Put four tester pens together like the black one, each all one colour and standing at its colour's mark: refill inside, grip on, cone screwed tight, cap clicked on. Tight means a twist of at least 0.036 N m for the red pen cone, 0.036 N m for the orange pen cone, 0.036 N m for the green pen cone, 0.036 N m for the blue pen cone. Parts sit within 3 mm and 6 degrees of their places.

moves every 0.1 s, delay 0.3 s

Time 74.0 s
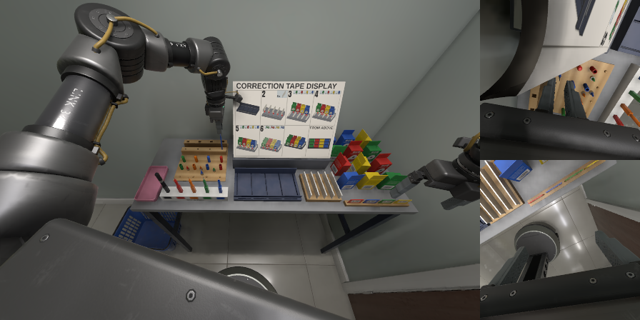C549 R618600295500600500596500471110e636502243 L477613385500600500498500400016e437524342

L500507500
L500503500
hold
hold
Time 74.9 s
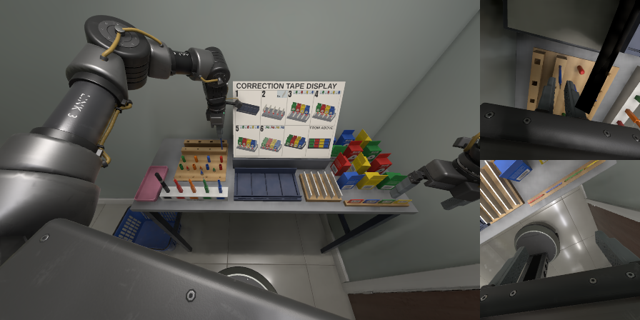C549 R618600295500600500596500471110e636502243 L477619386500600500498500400014e437528343

hold
L500493499
L500483499
L500467500
L500458497
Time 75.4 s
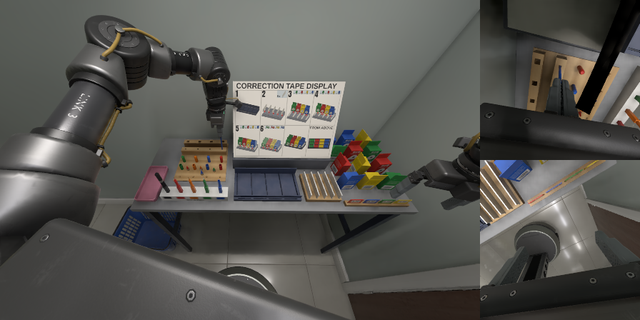C549 R618600295500600500596500471110e636502242 L477618386500600500498500400001e437528343

L501461482
L501471464e478474489
L501480451e473477489
L502484446
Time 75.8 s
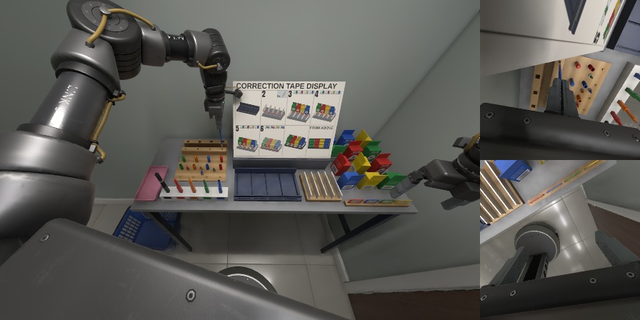C549 R618600295500600500596500471110e636502242 L477606385500600500498500400001e436521341

L503486444
L503487444e484479487
L503488444e488477486
L503488443e491481488
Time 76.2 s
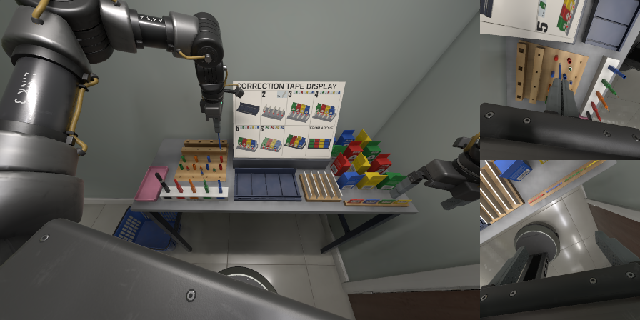C549 R618600295500600500596500471110e636502243 L478598366500600501498501400001e427513337

L503489443e493486491
L502491446e496487492
L502494457
L502497468
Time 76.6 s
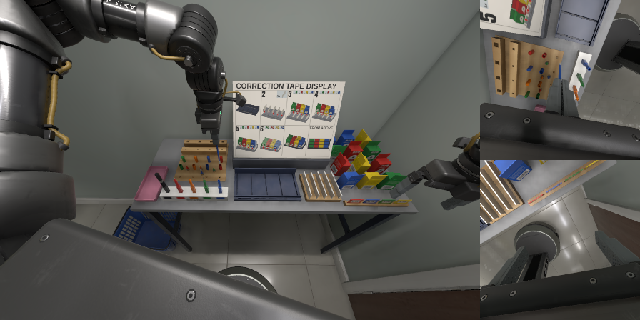C549 R618600295500600500596500471110e636502243 L479593344500600501498501400001e421505332

L502500481
L501502491
L500502497
hold
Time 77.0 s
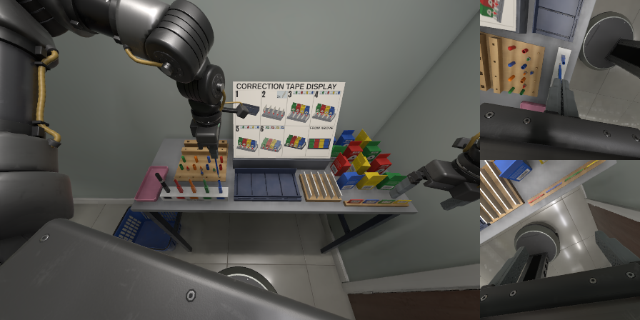C549 R618600295500600500596500471110e636502243 L479591328500600501498501400001e421501330

hold
hold
hold
L500501500
L500502500
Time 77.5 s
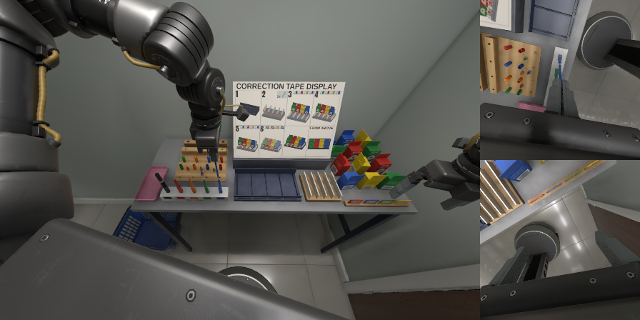C549 R618600295500600500596500471110e636502243 L480591327500600500498500400001e421501330

L500504500
L500505500
L500506500
L500506500
hold
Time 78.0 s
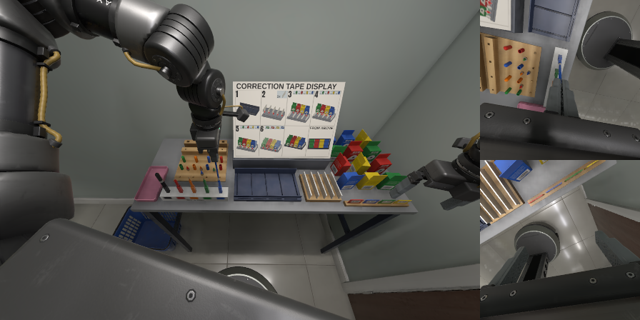C549 R618600295500600500596500471110e636502243 L480592327500600500498500400001e421502330

hold
L500500500
hold
hold
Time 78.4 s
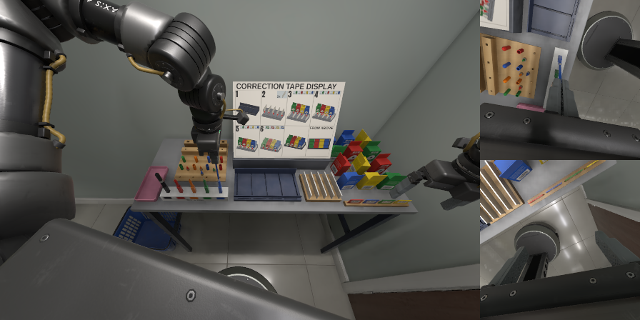C549 R618600295500600500596500471110e636502243 L480594327500600500498500400001e422503331

L500506500
L500514500
L499525499
L499533499
L500539500e510523513
L500539500e510525513
